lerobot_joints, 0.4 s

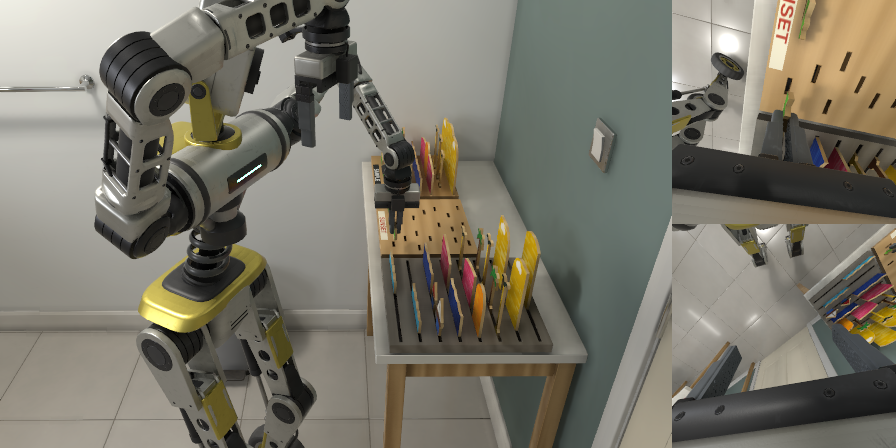R joints 155 11 -102 84 -28 100 -109, 279 1 558, 0 0 -100, 0 100 0, 110. L joints 37 107 -78 124 78 -50 -38, 221 445 92, 0 0 -100, 88 48 0, 5. Torso joints 460. Base. Camera 711 -758 927, -41 74 -54, 88 48 -1
{"right_j1.pos": 154.7, "right_j2.pos": 11.4, "right_j3.pos": -102.3, "right_j4.pos": 84.0, "right_j5.pos": -27.5, "right_j6.pos": 100.1, "right_j7.pos": -108.8, "right_grip.pos": 100, "left_j1.pos": 36.5, "left_j2.pos": 106.7, "left_j3.pos": -77.6, "left_j4.pos": 123.9, "left_j5.pos": 78.1, "left_j6.pos": -49.6, "left_j7.pos": -38.3, "left_grip.pos": 5, "t1.pos": 459.6, "forward.pos": 0.0, "left.pos": 0.0, "turn_left.pos": 0.0}

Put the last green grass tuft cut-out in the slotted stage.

{"right_j1.pos": 154.7, "right_j2.pos": 11.4, "right_j3.pos": -102.3, "right_j4.pos": 84.0, "right_j5.pos": -27.5, "right_j6.pos": 100.1, "right_j7.pos": -108.8, "right_grip.pos": 100, "left_j1.pos": 34.1, "left_j2.pos": 104.9, "left_j3.pos": -81.5, "left_j4.pos": 118.4, "left_j5.pos": 77.2, "left_j6.pos": -43.5, "left_j7.pos": -41.5, "left_grip.pos": 0, "t1.pos": 459.6, "forward.pos": 0.0, "left.pos": 0.0, "turn_left.pos": 0.0}
